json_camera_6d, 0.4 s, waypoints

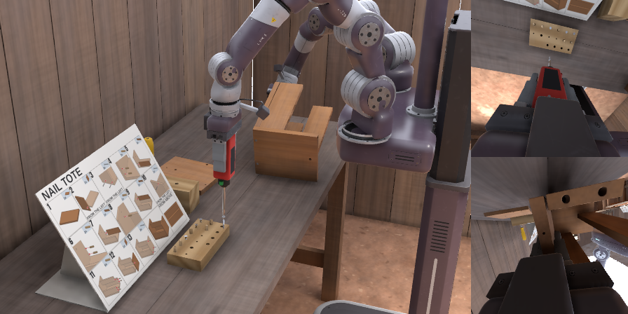R 133 -146 2157, -28 70 -65, 95 12 -27, 21. L -27 11 1514, -2 91 42, 36 -39 85, 46. Base. Camera 1663, 0 -91 -42
{"right": {"position": [0.133, -0.146, 2.157], "rotation": [0.111, 0.699, 0.706, 0.955, 0.122, -0.271], "gripper": 0.021}, "left": {"position": [-0.027, 0.011, 1.514], "rotation": [-0.934, -0.167, 0.317, 0.358, -0.386, 0.850], "gripper": 0.046}, "base": [0.000, 0.000, 0.000]}

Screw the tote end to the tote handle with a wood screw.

{"right": {"position": [0.140, -0.121, 2.194], "rotation": [0.111, 0.687, 0.718, 0.953, 0.131, -0.273], "gripper": 0.016}, "left": {"position": [-0.026, 0.010, 1.513], "rotation": [-0.934, -0.167, 0.317, 0.358, -0.387, 0.850], "gripper": 0.036}, "base": [0.000, 0.000, 0.000]}
